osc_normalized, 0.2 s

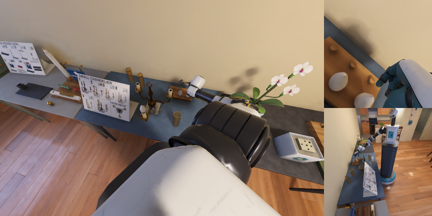R 323 -646 848, 0 1 -100, 61 -79 -1, 29, tips 15 16 124, 15 77 126, 6 43 74, -10 40 66, -22 39 59. Base. Head -44 57. Camera 39 -55 1547, 39 -37 -84, -70 -72 0

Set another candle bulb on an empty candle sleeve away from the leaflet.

[0.006, -0.011, -0.132, 0.000, 0.000, 0.000, 0.39, 0.000, 0.000, 0.000, 0.000, 0.000, 0.000, 0.000, 0.000, 0.000, 0.000, 0.000, 0.000, 0.000, 0.000, 0.000, 0.000, 0.000, 0.000, 0.000, 0.000]
